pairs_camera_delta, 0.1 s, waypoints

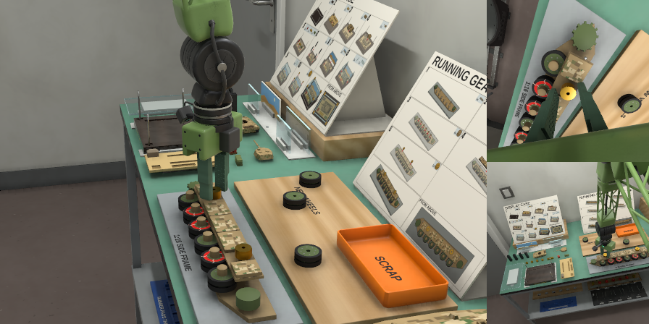R -51 57 1215, 0 92 39, 56 -32 76, 34. Base. Camera 580, 0 -92 -39

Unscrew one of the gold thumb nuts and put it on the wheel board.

position x=+0 y=+0 z=+0 rotation rx=-0.1 ry=+17.5 rz=+7.4 | base forward=+0 left=-1 turn_left=+0.0
